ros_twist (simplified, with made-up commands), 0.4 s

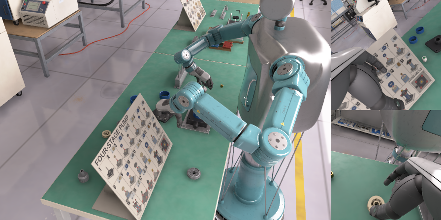R 292 -250 879, -22 -29 -93, -79 61 0, 34, tips 15 13 125, 15 80 126, 6 43 75. L 477 291 1070, -9 -17 -98, -87 49 0, 45, tips 16 -6 124, 15 -88 126, 6 -43 74. Base. Camera 457 1137 1783, 3 -79 -62, -100 -4 0

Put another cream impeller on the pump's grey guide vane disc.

right_twist: {linear: {x: -0.011, y: 0.006, z: -0.012}, angular: {x: -0.01, y: 0.01, z: 0.12}}
right_gripper: {position: 0.034}
right_thumb: {thumb_x: 0.000, thumb_y: 0.000, thumb_z: 0.000}
right_index: {index_x: 0.000, index_y: 0.000, index_z: 0.000}
right_middle: {middle_x: 0.000, middle_y: 0.000, middle_z: 0.000}
left_twist: {linear: {x: 0.061, y: 0.201, z: 0.079}, angular: {x: 0.10, y: -0.04, z: 0.33}}
left_gripper: {position: 0.045}
left_thumb: {thumb_x: 0.000, thumb_y: 0.000, thumb_z: 0.000}
left_index: {index_x: 0.000, index_y: 0.000, index_z: 0.000}
left_middle: {middle_x: 0.000, middle_y: 0.000, middle_z: 0.000}
cmd_vel: {linear: {x: 0.000, y: 0.000}, angular: {z: 0.000}}
